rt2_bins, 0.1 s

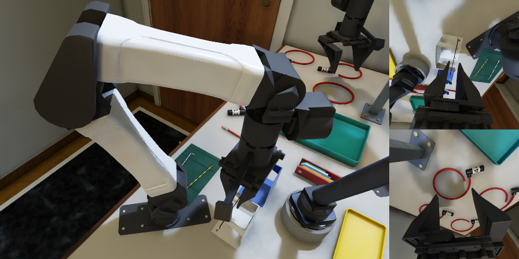R 398 -297 915, -6 -1 -100, -2 100 -1, 75. L 17 165 900, 1 0 -100, 71 70 1, 20. Camera -213 281 1331, 70 -12 -70, -15 -99 1

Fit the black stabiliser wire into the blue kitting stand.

0 128 128 128 128 128 128 0 128 128 126 128 128 128 212
